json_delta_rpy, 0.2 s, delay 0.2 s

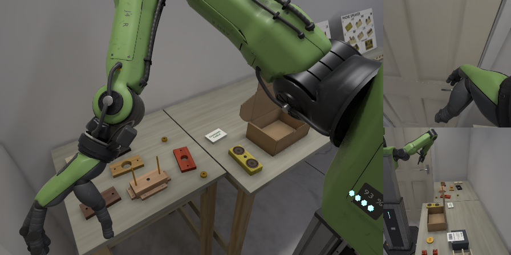R 475 -212 322, 12 48 -87, 99 -11 7, 80, tips 15 -1 125, 21 94 126, 4 94 125, -12 95 122. Base. Camera 389 32 686, -35 -70 -62, -89 46 -2

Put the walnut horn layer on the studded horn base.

{"arm": {"position": {"x": 3.2, "y": 0.3, "z": -1.0}, "rotation": {"roll": 0.0, "pitch": 0.2, "yaw": 0.0}}, "base": {"forward": 43.0, "left": -0.5, "turn_left": -1.6}}
